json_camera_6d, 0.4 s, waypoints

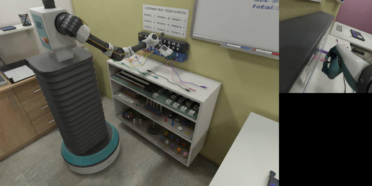R 250 -266 1379, 36 62 70, 72 30 -63, 0, tips 17 36 106, 19 56 108, 6 45 63, -10 43 56, -22 42 50. Base. Camera 1549, -3 -81 -58
{"arm": {"position": [0.250, -0.266, 1.379], "rotation": [0.598, -0.728, 0.335, 0.717, 0.298, -0.630], "gripper": 0.000, "thumb": [0.017, 0.036, 0.106], "index": [0.019, 0.056, 0.108], "middle": [0.006, 0.045, 0.063], "ring": [-0.010, 0.043, 0.056], "little": [-0.022, 0.042, 0.050]}, "base": [0.000, 0.000, 0.000]}

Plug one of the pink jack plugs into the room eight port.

{"arm": {"position": [0.256, -0.274, 1.386], "rotation": [0.593, -0.734, 0.331, 0.719, 0.298, -0.628], "gripper": 0.000, "thumb": [0.022, 0.059, 0.089], "index": [0.025, 0.033, 0.090], "middle": [0.006, 0.045, 0.063], "ring": [-0.011, 0.044, 0.055], "little": [-0.022, 0.042, 0.050]}, "base": [0.000, 0.000, 0.000]}
